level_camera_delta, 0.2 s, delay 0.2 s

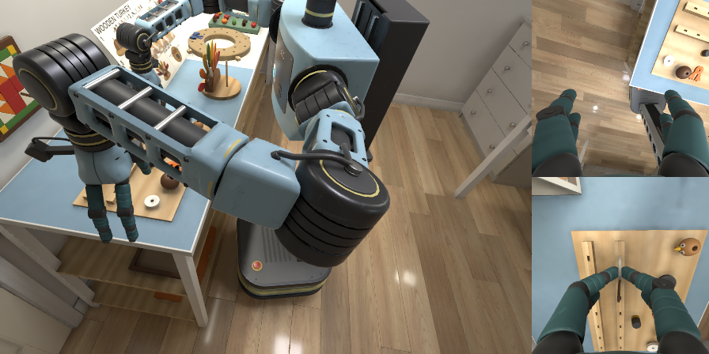R -325 587 785, 0 100 0, 99 0 -14, 0, tips 19 -8 131, 19 7 131, -19 38 131, -19 -38 131. L -195 396 279, 0 100 0, -11 0 99, 112, tips 19 66 131, 19 -66 131, -19 -66 131, -19 66 131. Base. Camera 1468, 6 75 65, 100 -8 0

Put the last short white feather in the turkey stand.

R537429546491500501500t500509496i500486494m500500500r500500500 L500500500 B500500500
